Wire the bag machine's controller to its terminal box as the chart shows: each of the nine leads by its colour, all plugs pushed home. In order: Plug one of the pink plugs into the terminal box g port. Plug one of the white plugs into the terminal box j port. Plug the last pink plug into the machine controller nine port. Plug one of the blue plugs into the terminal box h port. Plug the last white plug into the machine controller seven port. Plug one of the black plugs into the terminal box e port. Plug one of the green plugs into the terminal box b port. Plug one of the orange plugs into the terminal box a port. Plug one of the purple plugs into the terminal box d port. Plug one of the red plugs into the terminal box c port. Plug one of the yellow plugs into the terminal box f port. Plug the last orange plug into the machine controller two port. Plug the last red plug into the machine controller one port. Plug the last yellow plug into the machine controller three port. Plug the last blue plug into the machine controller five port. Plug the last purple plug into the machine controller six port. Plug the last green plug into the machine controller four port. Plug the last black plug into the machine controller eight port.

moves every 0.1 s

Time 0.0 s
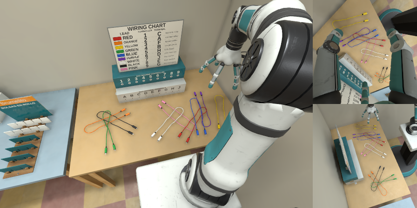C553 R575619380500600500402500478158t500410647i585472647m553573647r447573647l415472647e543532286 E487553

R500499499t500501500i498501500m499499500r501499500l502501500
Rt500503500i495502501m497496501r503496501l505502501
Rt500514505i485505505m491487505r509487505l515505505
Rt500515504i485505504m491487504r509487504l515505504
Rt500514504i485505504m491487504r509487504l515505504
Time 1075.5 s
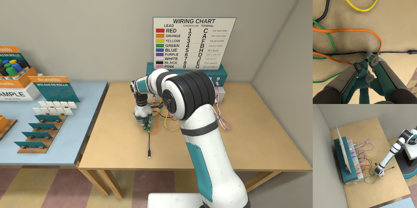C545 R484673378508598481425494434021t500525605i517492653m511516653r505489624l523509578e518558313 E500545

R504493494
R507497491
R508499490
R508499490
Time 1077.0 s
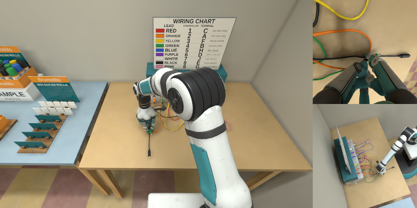C545 R488672373508598481425494434021t500525605i517492653m511516653r505489624l523509579e521554309 E500545

R498502505
R499504503
R500503501
hold
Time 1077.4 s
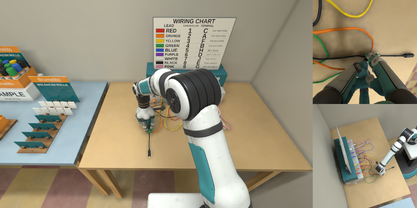C545 R487674375508598481425494434021t500525606i517492653m511516653r505489624l523509578e520555310 E500545

hold
hold
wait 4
R502499501
R503499502
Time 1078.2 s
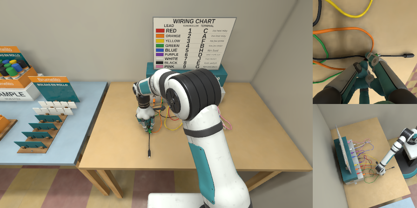C545 R487674375508598481425494434021t500525605i517492653m511516653r505489624l523509578e520555311 E500545

hold
hold
hold
Ri508503501m505505500
Ri509505501
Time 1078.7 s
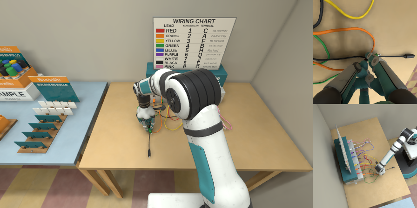C545 R488674375508598481425494434022t500524607i518492653m511517653r505489624l524509578e520556311 E500545

Ri509507500m505504500
Ri509505500m506504500
Ri506498500m505505500
Ri505493500m503506500
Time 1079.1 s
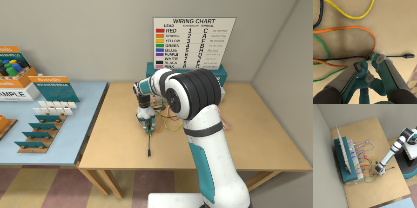C545 R488674375508598481425494434027t500525605i529498654m518522653r505489624l523509578e520556311 E500545

Ri504492500m503506499
Ri505494500m503506499
Ri506496499m501503499
Ri503498499m499500498
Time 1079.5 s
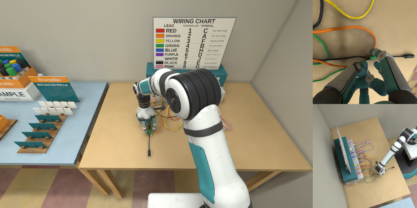C545 R488674375508598481425494434032t500524607i533490654m521528652r505489624l524509578e520556311 E500545

Ri501499499m498497498
Ri497501498m498497498
Rm498496497
R501495500i497501498m497497497
R501490500i497501498m497497497
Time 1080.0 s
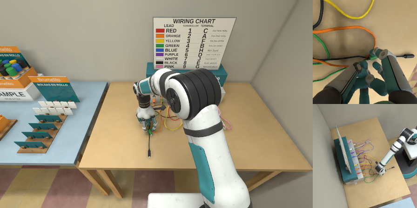C545 R488673376508598481425494434028t500525605i531490651m517523648r505489624l523509578e520555311 E500545

R500490501i496501498m498498498
R499493503500501500500i496501497
Ri496501497
hold
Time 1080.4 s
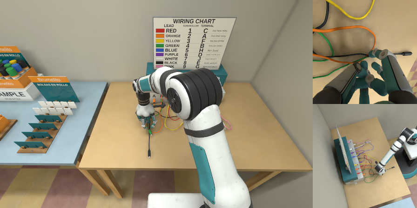C545 R487670377508598481424494435026t500525606i527491648m515522647r505489624l523509578e520555310 E500545

R501499499
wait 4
Ri496501500m498496500
hold
Rm498497500
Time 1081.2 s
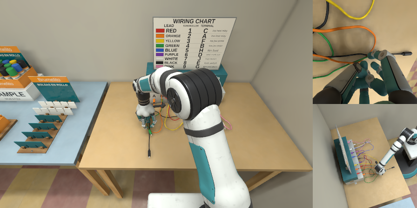C545 R487671377508598481424494435024t500525606i523492647m514519647r505489624l523509578e520555311 E500545

hold
hold
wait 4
R501505499499505500500
R502511499498510500500
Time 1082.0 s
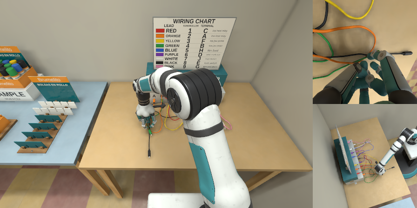C545 R487671377508598480422494437023t500525606i522493647m513518646r505489624l523509578e520556311 E500545

R502514500499507500500
R502513500500503500500
R501508499
hold
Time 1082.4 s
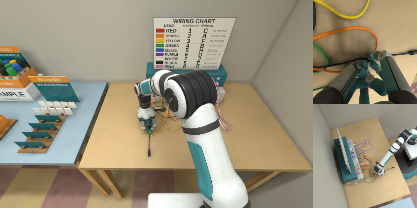C545 R488677377507597479418493443023t500524607i522493647m513518646r505489624l524509578e520558314 E500545

hold
hold
R501499499
hold
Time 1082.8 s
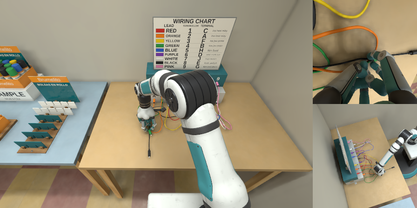C545 R488677377507597479418493443023t500525605i522493647m513518646r505489624l523509578e520558314 E500545

hold
R501500499
R501501499
hold
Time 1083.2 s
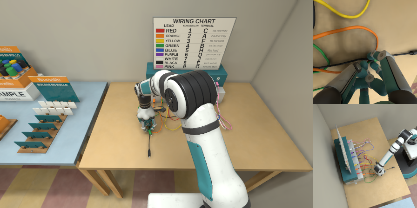C545 R488678377507597479418493443023t500524607i522493647m513518646r505489624l524509578e520558314 E500545

hold
hold
hold
hold
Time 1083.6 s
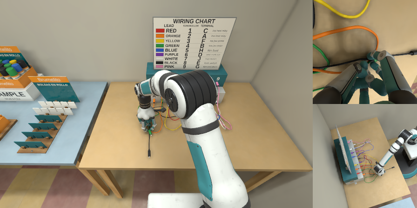C545 R488678377507597479418493443023t500525605i521493647m513518646r505489624l523509578e520558314 E500545

hold
hold
hold
hold
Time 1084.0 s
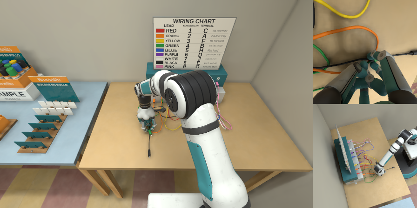C545 R488678377507597479418493443023t500525606i521493647m513518646r505489624l523509578e520558314 E500545

R501499498
hold
hold
hold
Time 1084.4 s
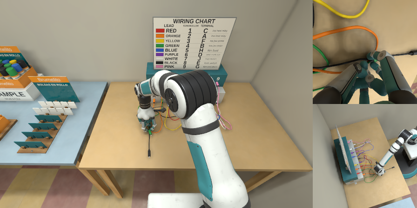C545 R488678376507597479418493443023t500525605i521493647m513518646r505489624l523509579e520558314 E500545

Ri494502500m496495500
hold
Ri494502500m496495500
Ri494503500m496495499
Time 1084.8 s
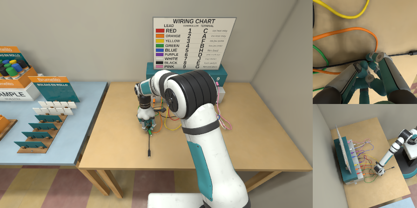C545 R488677377507597479418493443020t500525606i517494648m510514647r505489624l523509578e520558314 E500545

Ri494503500m496494499
Ri494503500
Ri494504499m497494499
Ri494504499m498493499
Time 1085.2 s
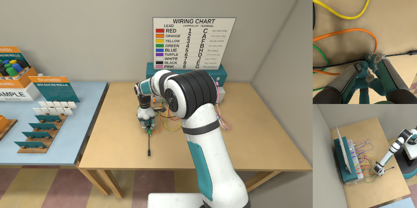C545 R488677377507597479418493443018t500525605i516494649m508512648r504490625l523510579e519558314 E500545

Rt500503494i493505498m499493499
Rt500503494m499491498
Rm498489496
Rm497486493
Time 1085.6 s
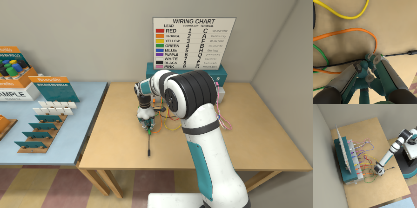C545 R488677377507597478418493443017t500525605i515494650m507511649r505490625l524510579e519558314 E500545

Rt500503495m498486493
Rm499487494
R501500500m500488494
R501495500m501489494
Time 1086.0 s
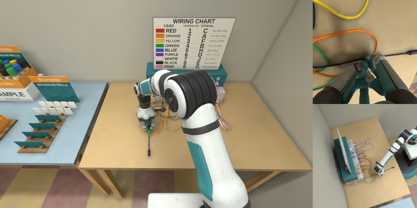C545 R488677377507597478418493443015t500525604i514493650m506509648r504490625l523510579e520558314 E500545

R501491500t500503494m502490495
R501487499t500503494i495507497
R501487499i494507498m503491496
R501489499t500503495i494506498
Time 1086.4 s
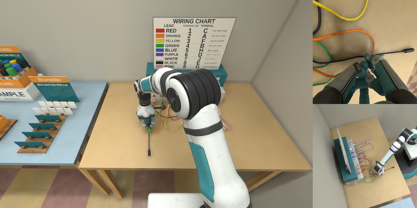C545 R488672377507598479418493443015t500525605i513492650m506508647r505490625l524510579e521556312 E500545

R501492499
hold
hold
hold
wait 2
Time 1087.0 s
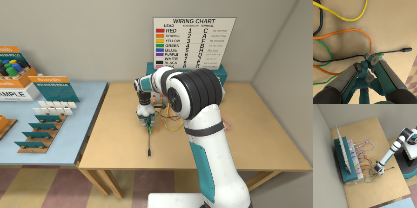C545 R488671376507597479418493443015t500525605i512491651m506507646r505490625l523510579e521556311 E500545

hold
R502497492500499500500
R502494484501498500500
R503493479501497501500
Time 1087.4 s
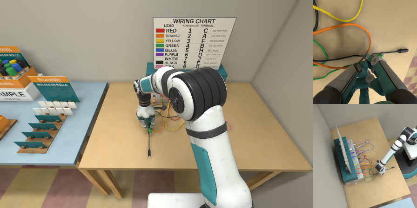C545 R488669372507598480419494441014t500525604i512491651m506507646r505490625l523510579e521553309 E500545

R504492477
R504492477501499500500
R503492477501500500500
R503493477
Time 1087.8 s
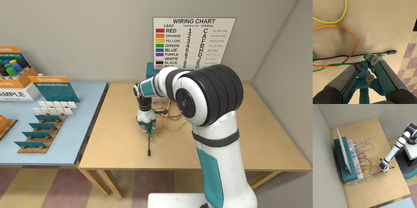C545 R489667363507598481420494440014t500525605i512491651m506507646r505490625l524510579e524547301 E500545

R504493477500502500500
R505492477501503500500
R504492478501503501500
R504492478500502501500
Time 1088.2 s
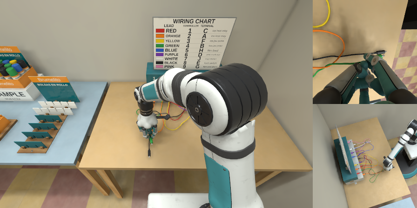C545 R491664353505598482418494443014t500525604i512491651m506507646r505490625l523510579e527542293 E500545

R504493477500503500500
R504493477501503500500
R504493478501503500500
R504493479500503500500
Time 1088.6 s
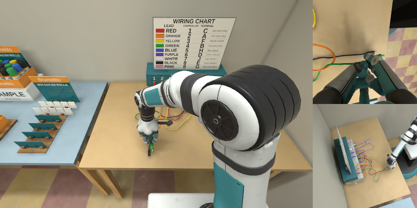C545 R492661344504598483415495447014t500525606i512491651m506507646r505490625l524509579e530539285 E500545

R504494482500502500500
R503496489
hold
hold
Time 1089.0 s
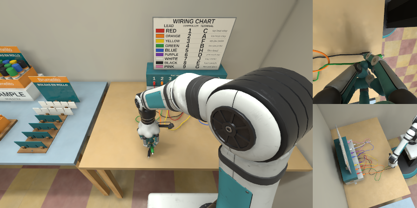C545 R492660340504598483415495448014t500525605i512491651m506507646r505490625l523510579e532537281 E500545

hold
R501499499
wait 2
R498493502501506501500
R496488506501512501500
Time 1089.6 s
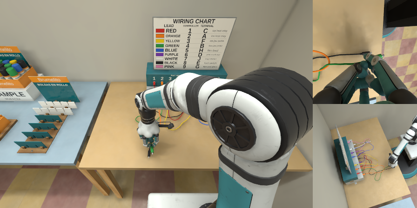C545 R492659340503599483413495451014t500525604i512491651m506507646r504490625l523510579e533537280 E500545

R495485508501514500500
R494484509501515500500
R494483509502516500500
R495483508502517500500
